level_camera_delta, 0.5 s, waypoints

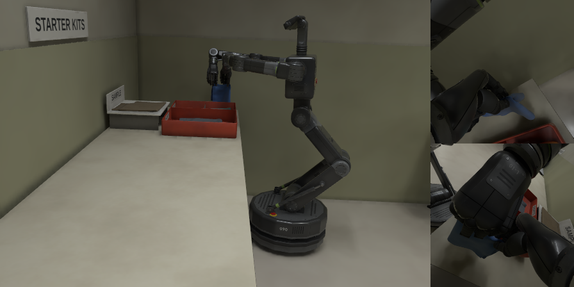R 11 401 2758, 0 100 3, 1 3 -100, 2, tips 20 33 125, 25 51 126, 4 49 126, -13 47 122, -28 49 109. L 103 399 2760, 0 100 0, 2 0 -100, 5, tips 14 -30 126, 21 -50 126, 4 -50 126, -12 -46 121, -28 -49 110. Base. Camera 602, 1 29 96, 100 -4 0

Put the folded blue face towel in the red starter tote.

R491570312508493500498t498527490i494486494m501492495r500501500l500501500 L491572320500487501495t503471489i498514494m501508496r500501500l500500500
